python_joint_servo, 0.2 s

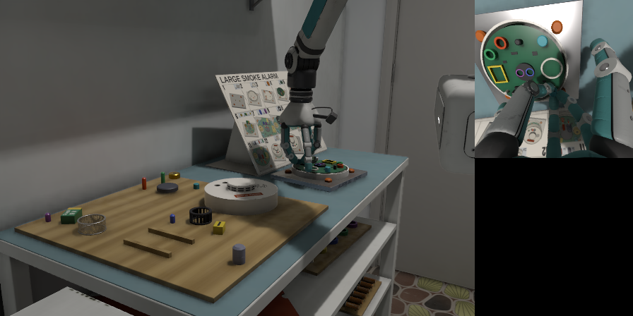R joints 47 53 86 0 42 -59, 472 -442 56, 0 0 -100, 98 20 0, 9, tips 0 -13 147, 89 -29 145, 7 10 147, -8 11 146, -92 -30 144. Torso joints 753. Base. Camera 187 655 326, 38 -90 -23, -92 -39 0
arm.servo_j([0.820, 0.918, 1.495, -0.002, 0.725, -1.023])
arm.gripper.move(0.009)
arm.move_thumb(0.000, -0.013, 0.147)
arm.move_index(0.089, -0.029, 0.145)
arm.move_middle(0.007, 0.010, 0.147)
arm.move_ring(-0.008, 0.011, 0.146)
arm.move_little(-0.092, -0.030, 0.144)
torso.move(0.753)
base.move(0.000, 0.000, 0.000)

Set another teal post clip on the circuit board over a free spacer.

arm.servo_j([0.820, 0.927, 1.492, -0.002, 0.719, -1.023])
arm.gripper.move(0.000)
arm.move_thumb(0.000, -0.004, 0.142)
arm.move_index(0.090, -0.029, 0.145)
arm.move_middle(0.002, 0.002, 0.142)
arm.move_ring(-0.003, 0.005, 0.142)
